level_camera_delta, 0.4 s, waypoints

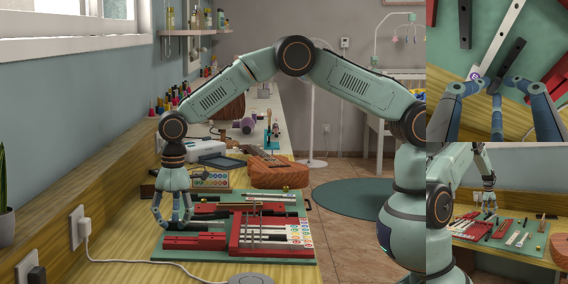R -105 487 1385, -1 100 0, -9 0 -100, 29, tips 0 -23 147, 19 11 146, -20 11 147. Base. Camera 521, 0 20 98, 100 1 0

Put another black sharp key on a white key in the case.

R500500500500500500489t500505500i495497501m505497500
